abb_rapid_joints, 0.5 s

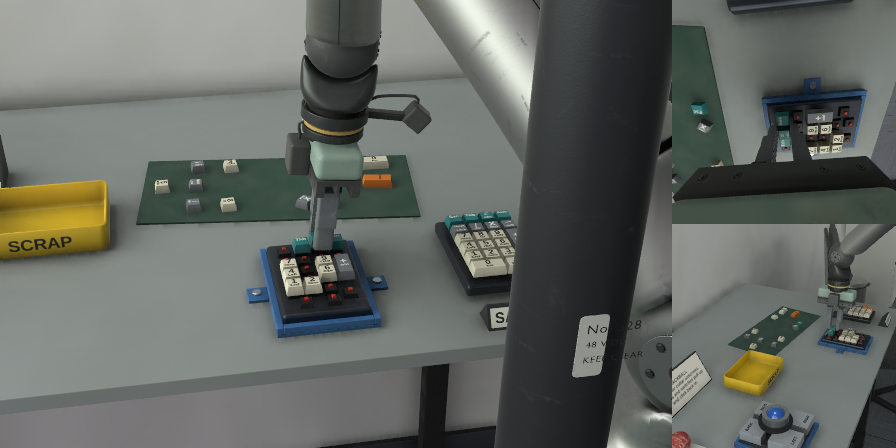R joints -37 45 -30 101 40 44 74, 553 160 45, 0 10 -99, -100 0 0, 18. Torso joints 515. Camera -424 318 647, 84 -15 -51, -18 -98 0
MoveAbsJ [-36.9,45.3,-30.0,100.5,40.0,44.1,74.2], vmax, fine, tool0;
g_MoveTo 17.7;
Set_torso [514.5];

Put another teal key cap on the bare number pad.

MoveAbsJ [-36.8,45.5,-29.8,100.5,40.2,43.9,74.0], vmax, fine, tool0;
g_MoveTo 12.7;
